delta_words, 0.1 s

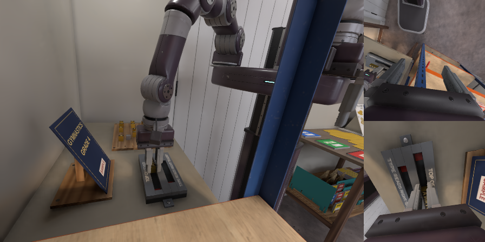R -54 278 412, 1 100 1, -94 1 -34, 17. L 262 56 321, 0 100 0, 60 0 -80, 94. Base. Camera 1166, 3 30 95, 99 -11 0

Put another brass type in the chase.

R right 0 tipaway 0 open 10 L right 0 tipaway 0 B500500500
